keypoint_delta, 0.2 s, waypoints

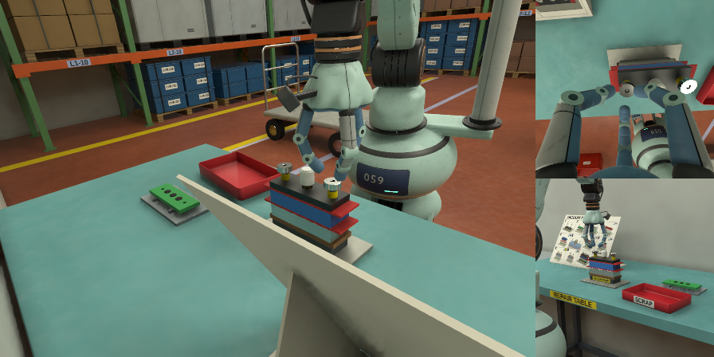R 87 193 447, -1 100 1, -16 -1 99, 31, tips 0 -24 146, 20 11 146, -20 12 146. Base. Camera 357, -3 42 91, 100 7 0

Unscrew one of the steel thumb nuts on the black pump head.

R498515504501501495500501504t500499501i501500501m499501501 B500499500
